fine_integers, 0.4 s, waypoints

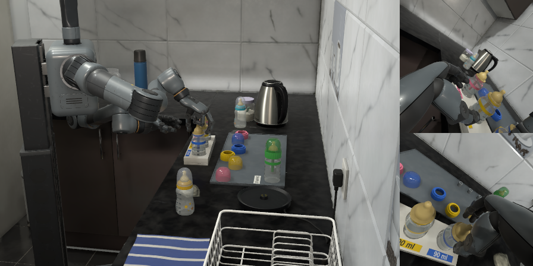R 500 -139 133, 0 1 -100, 88 -48 0, 58, tips 17 8 124, 27 82 125, 6 83 125, -13 41 63. L 428 -16 109, 90 -36 -25, -37 -93 0, 64, tips 17 -7 124, 27 -87 125, 6 -87 125, -13 -40 67. Base. Camera 138 -1927 727, 19 93 -32, 98 -20 -1
50030,-13880,13320,-26913,-16040,-80,5787,1672,822,12405,2678,8249,12522,560,8270,12508,-1322,4064,6302,42787,-1572,10886,22768,-4381,17564,6412,1669,-652,12351,2722,-8692,12468,560,-8734,12464,-1311,-4032,6669,0,0,0

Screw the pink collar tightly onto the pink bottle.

50040,-13891,13656,-26912,-16039,-80,7190,1668,220,12355,2799,9104,12514,560,9094,12500,-1319,4052,6674,43107,-1325,10776,22767,-4380,17563,6391,1639,-650,12350,2736,-8643,12469,560,-8712,12461,-1319,-4023,6604,22,0,4
